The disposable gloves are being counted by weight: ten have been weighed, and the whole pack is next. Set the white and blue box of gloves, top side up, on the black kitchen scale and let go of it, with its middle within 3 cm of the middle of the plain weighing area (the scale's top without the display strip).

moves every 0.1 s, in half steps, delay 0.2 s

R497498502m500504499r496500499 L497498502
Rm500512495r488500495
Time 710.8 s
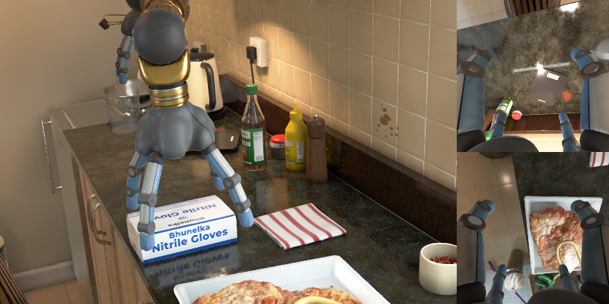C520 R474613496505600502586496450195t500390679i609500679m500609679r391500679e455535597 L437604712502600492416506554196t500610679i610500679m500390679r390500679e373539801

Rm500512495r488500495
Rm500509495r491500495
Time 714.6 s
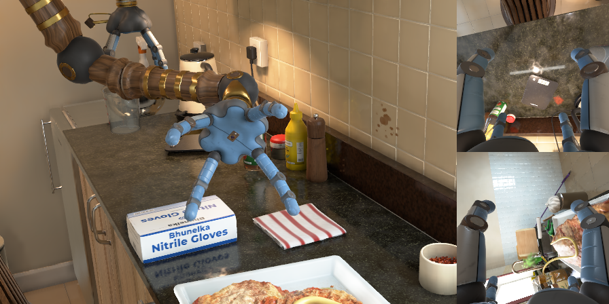C520 R492602506493519402575566507195t500391679i609500679m500638661r362500661e407576626 L425604722502600491416506554196t500610679i610500679m500390679r390500679e359539809

R494494523463466527500 L480498513
R492494524463464527500 L480498513
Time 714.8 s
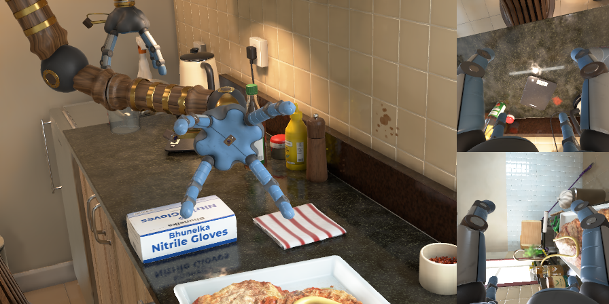C520 R493601508504506400567574507195t500391679i609500679m500638661r362500661e397580623 L424604723502600492416506554196t500610679i610500679m500390679r390500679e357539810

R491494526464464529500 L480500513
R489494527465464530500 L480500513
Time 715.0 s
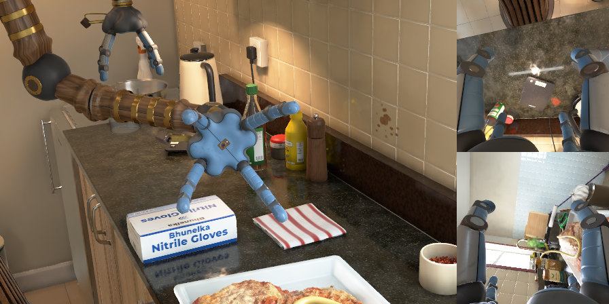C520 R494600511513496401560580505195t500391679i609500679m500638661r362500661e387583619 L422604724502600491416506554196t500610679i610500679m500390679r390500679e355539811

R487494528467464529500 L482498512
R484494530467464529500 L483498514
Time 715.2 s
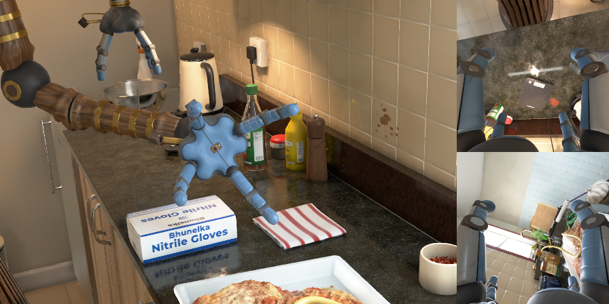C520 R494599514531483406547588500195t500391679i609500679m500638661r362500661e376585614 L420604726502600491416506554196t500610679i610500679m500390679r390500679e352538813

R483494533468464531500 L481500515
R480494535469464533500 L480500513
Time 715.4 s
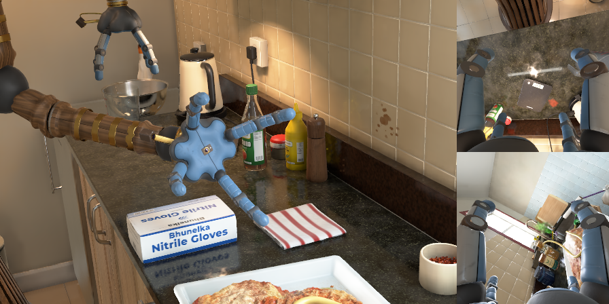C520 R493599518546477414537593495195t500391679i609500679m500638661r362500661e365586608 L418604728502600491416506554196t500610679i610500679m500390679r390500679e350538814

R478494536470464534500 L482498512
R477496537470464534500 L482498512
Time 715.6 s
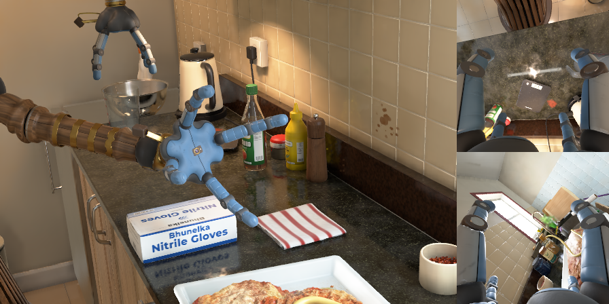C520 R493598521556474421529595489195t500391679i609500679m500638661r362500661e354585601 L417604729502600491416506554196t500610679i610500679m500390679r390500679e348538815

R476498540471466536500 L481500515
R474500544474466537500 L482500512e484490513
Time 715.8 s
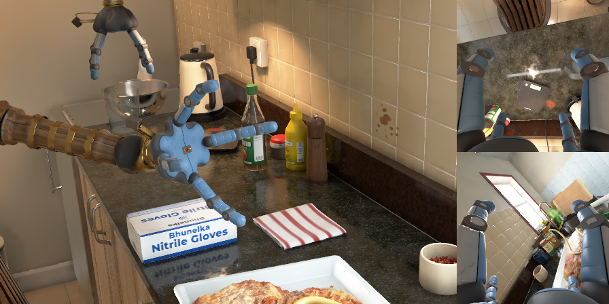C520 R491598527572475435515597480195t500391679i609500679m500638661r362500661e343582594 L414604731502600491416506554196t500610679i610500679m500390679r390500679e346537816

R472500545475464538500 L483498511
R471502546476464540500 L483498511
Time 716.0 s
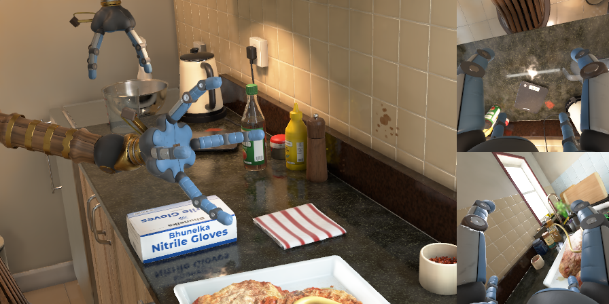C520 R489598532583480448505596471195t500391679i609500679m500638661r362500661e334579588 L413604732502600491416506554196t500610679i610500679m500390679r390500679e343537817

R469506547476466540500 L482500512
R467510551478466539500 L483500514
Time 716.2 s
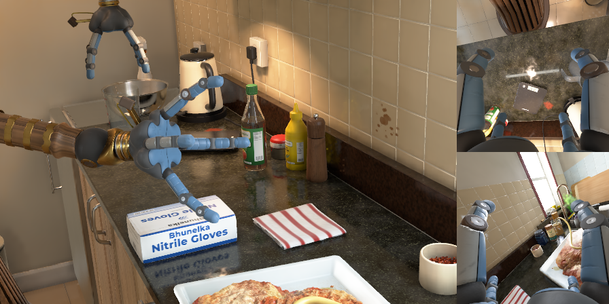C520 R487599538591489460495593462195t500391679i610500679m500638661r362500661e325574582 L411604733502600491416506554196t500610679i610500679m500390679r390500679e342535818

R468512553479466540500 L484498513
R467518555480466542500 L485498510
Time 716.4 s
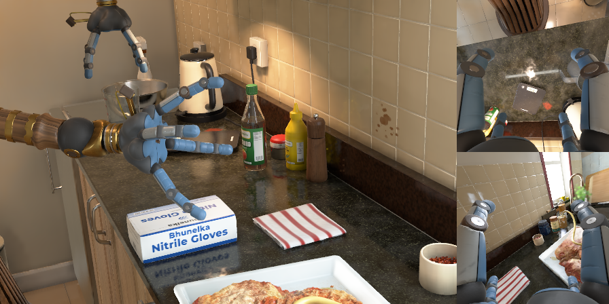C520 R485600542595498470488589456195t500391679i610500679m500638661r362500661e318571580 L410604734502600491416506554196t500610679i610500679m500390679r390500679e340535819

R466524557483464543500e476488504 L485500510
R466532557484464542500e486484478 L487500509
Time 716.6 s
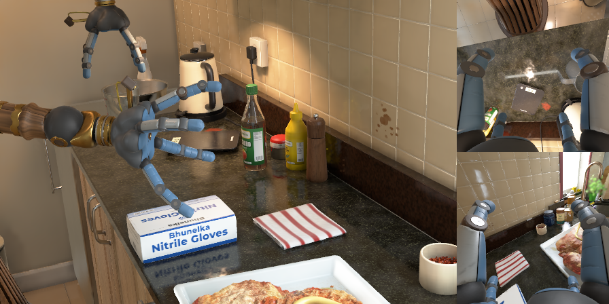C520 R480603550598514484479580444195t500391679i610500679m500638661r362500661e313568581 L408604736502600492416506554196t500610679i610500679m500390679r390500679e337534820

R464538555486464543500e496484464 L486498507
R464546550487466542500e506484455 L486498507
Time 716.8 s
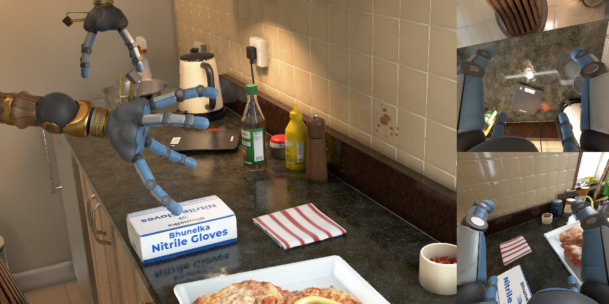C520 R478606555596525492475574438195t500391679i610500679m500638661r362500661e310568583 L407604737502600491416506554196t500610679i610500679m500390679r390500679e336534821

R467550551488466539500e517486446 L487498506
R471550543492468534500 L490500507
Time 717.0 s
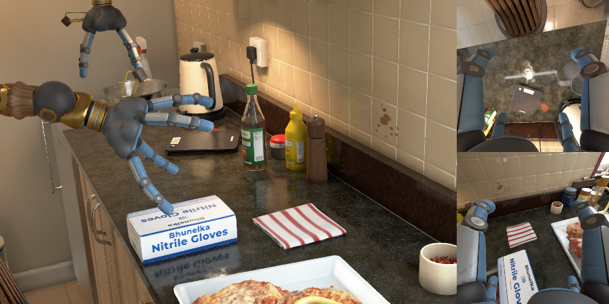C520 R473612564590544505472564428195t500391679i610500679m500638661r362500661e309566580 L405604739502600491416506554196t500610679i610500679m500390679r390500679e334533821

R477546537496472529500 L490500507
R483538528497478524500 L490498507
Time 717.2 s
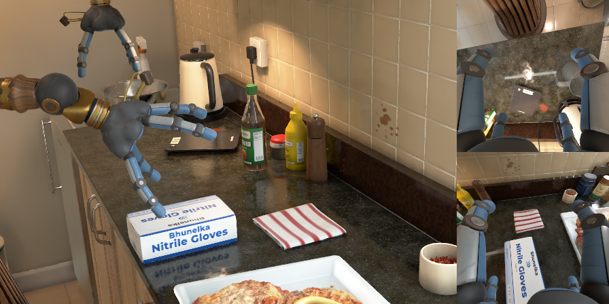C520 R470617568583554511472558424195t500391679i610500679m500638661r362500661e310564575 L404604739502600491416506554196t500610679i610500679m500390679r390500679e332532822

R486530522497484517500 L489498505
R491516511498492508500
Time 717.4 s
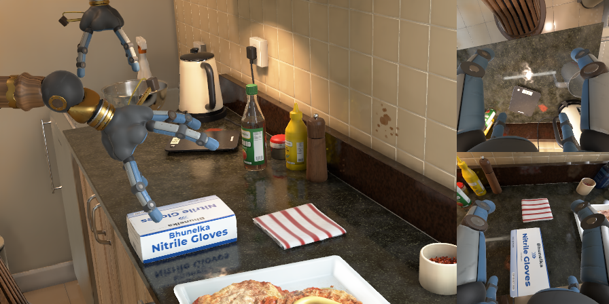C520 R466623573574564518474553419195t500391679i610500679m500638661r362500661e312563569 L403604740502600492416506554196t500610679i610500679m500390679r390500679e331532822

hold
hold
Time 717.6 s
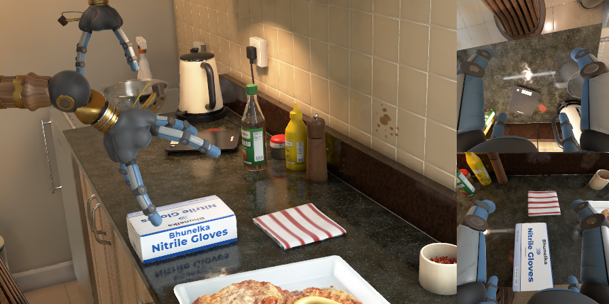C520 R464628577566571523477549416195t500391679i610500679m500638661r362500661e315563566 L402604741502600492416506554196t500610679i610500679m500390679r390500679e330532823

hold
hold
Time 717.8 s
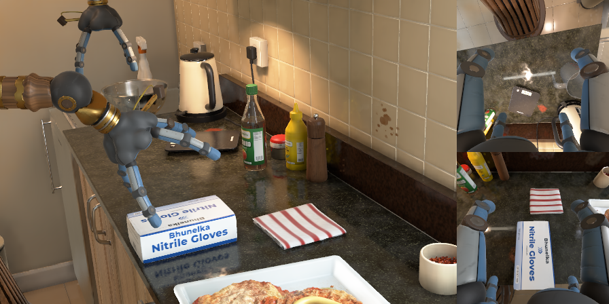C520 R464628577565572524477549416195t500391679i610500679m500638661r362500661e315563566 L402604741502600491416506554196t500610679i610500679m500390679r390500679e330532823

hold
R499500498
R501500497
L496498498
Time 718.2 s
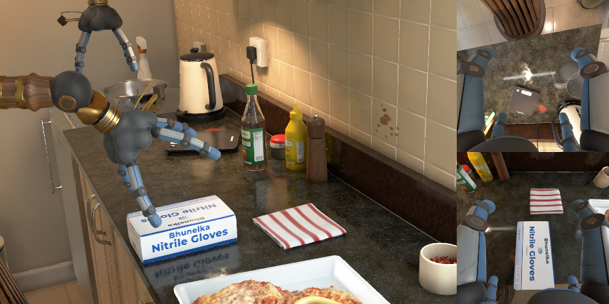C520 R464628577565572524477549416195t500391679i610500679m500638661r362500661e315563566 L402604741502600492416506554196t500610679i610500679m500390679r390500679e330532823

hold
hold
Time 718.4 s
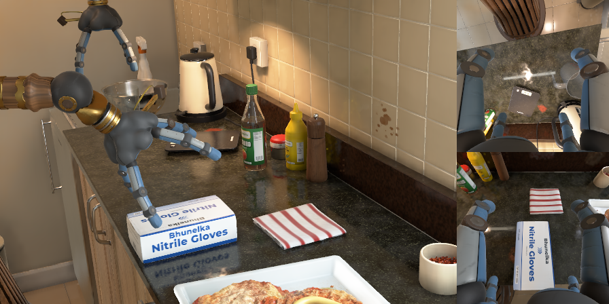C520 R464629577565572524477549416195t500391679i610500679m500638661r362500661e315563566 L402604741502600492416506554196t500610679i610500679m500390679r390500679e330532823

hold
R512520504501498502500
R526540509503496501500e537516497
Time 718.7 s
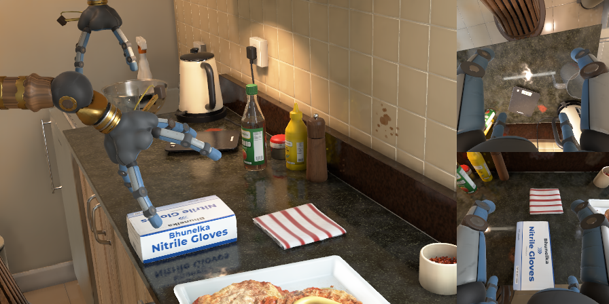C520 R464629577565572524477549416195t500391679i610500679m500638661r362500661e315563566 L402604741502600492416506554196t500610679i610500679m500390679r390500679e330532823

R530552509e539518501
R526554507e534518508
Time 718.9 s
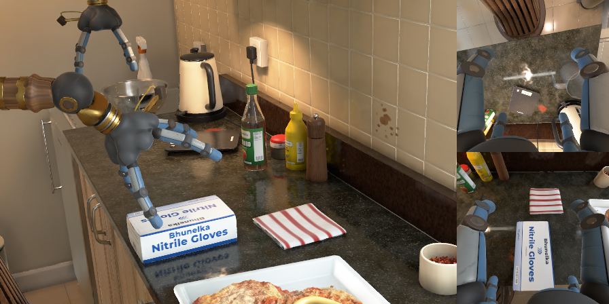C520 R465629577565572524477549416195t500391679i610500679m500638661r362500661e317564566 L402603741502600492416506554196t500610679i610500679m500390679r390500679e330532823

R519548507 L497500499
R511540505
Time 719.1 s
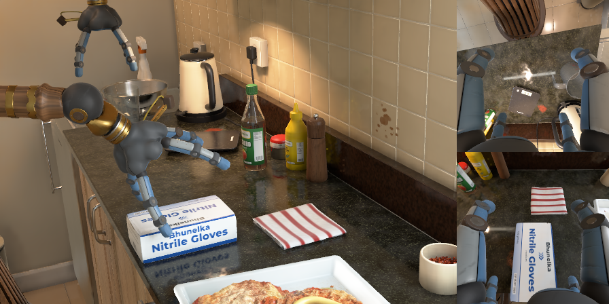C520 R469636579564572526479550416195t500391679i610500679m500638661r362500661e321566566 L402604741502600491416506554196t500610679i610500679m500390679r390500679e330532823

R505530504
R502520503
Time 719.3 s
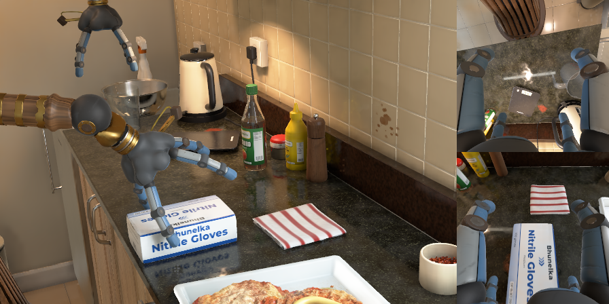C520 R472642579564572526479550416195t500391679i610500679m500638661r362500661e325568567 L402604741501600492416506554196t500610679i610500679m500390679r390500679e330531823

R500510500
hold
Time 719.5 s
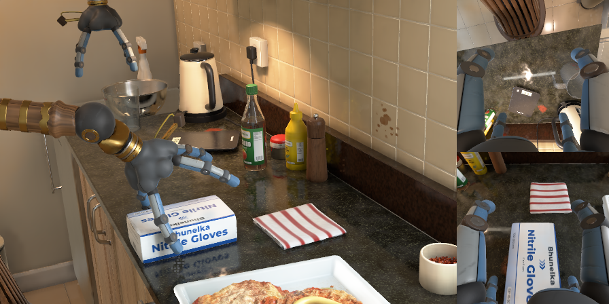C520 R473645580564572526479550416195t500391679i610500679m500638661r362500661e326569568 L402604741501600492416506554196t500610679i610500679m500390679r390500679e329531823

hold
hold
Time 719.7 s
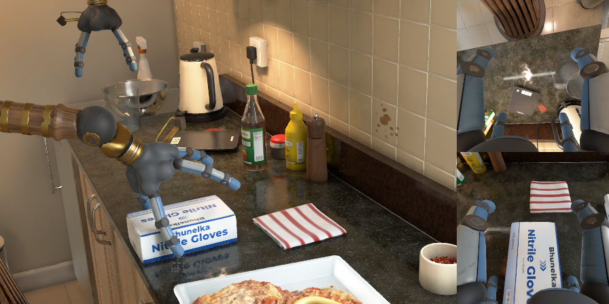C520 R473647580565572526479550416195t500391679i610500679m500638661r362500661e327569568 L401604741502600491416506554196t500610679i610500679m500390679r390500679e329531823

Rt500485492i494500501m500491507r509500507
Rt500490495m500487508r513500508
Rt500496498i494500501m500487508r513500508
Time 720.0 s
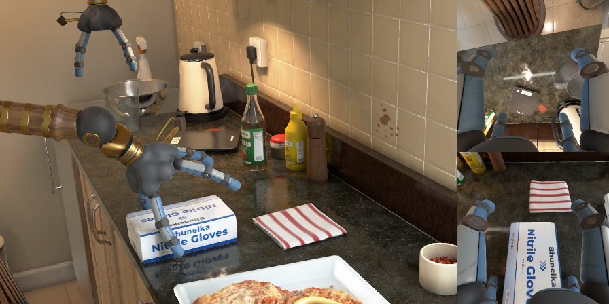C520 R473647580565572526478550416195t500391679i610500679m500638661r362500661e327569568 L402604741502600492416506554196t500610679i610500679m500390679r390500679e329531823

Rt500508504i494500501m500486508r514500508
Ri494500501m500486507r514500507
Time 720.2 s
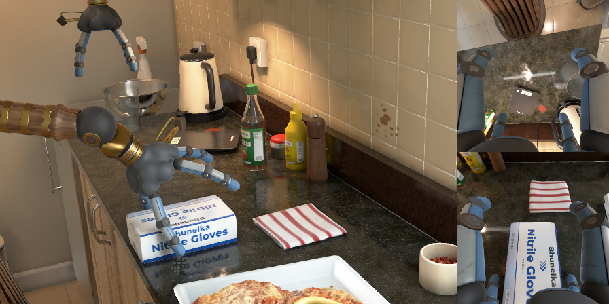C520 R473647580565572526478550416195t500381674i605500680m500632666r368500666e327569568 L402604741502600492416506554196t500610679i610500679m500390679r390500679e329531823

Ri494500500m500486506r514500506
Rt500502501i495500501m500486506r514500506
